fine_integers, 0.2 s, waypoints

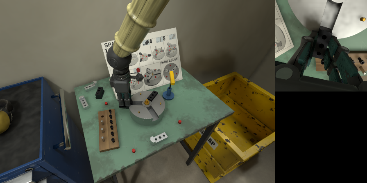R 705 -105 89, 1 1 -100, -81 59 -1, 24. Camera 297 52 582, 61 -34 -71, -52 -85 -4
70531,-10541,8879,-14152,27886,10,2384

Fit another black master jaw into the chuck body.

69102,-12459,9151,-14153,27886,26,0
